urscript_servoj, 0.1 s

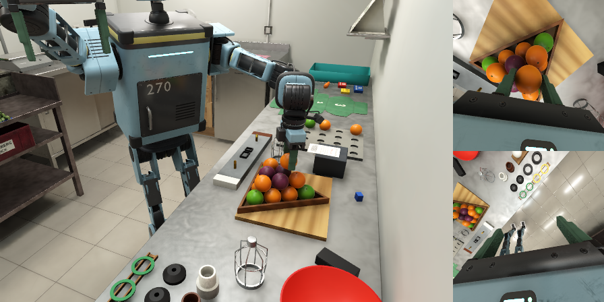R joints -39 147 74 47 109 -113 14, 529 -372 517, 9 0 -100, 0 -100 0, 110. L joints 87 22 -72 67 73 -97 104, 574 162 140, 0 0 -100, 88 -48 0, 50. Torso joints 504. Base. Camera 1134 -448 608, -73 49 -47, 56 83 0
servoj([-0.6755, 2.5599, 1.2927, 0.8233, 1.9037, -1.9695, 0.2364]) # right
rq_move(0) # right
servoj([1.5246, 0.3779, -1.2594, 1.1762, 1.2785, -1.6888, 1.8124]) # left
rq_move(138) # left
set_torso([0.504])
set_base([0.000, 0.000, 0.0000])

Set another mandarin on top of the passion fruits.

servoj([-0.6753, 2.5594, 1.2928, 0.8243, 1.9037, -1.9695, 0.2369]) # right
servoj([1.5034, 0.3768, -1.2637, 1.1716, 1.2642, -1.6671, 1.8055]) # left
rq_move(155) # left
set_base([0.000, 0.000, -0.0001])
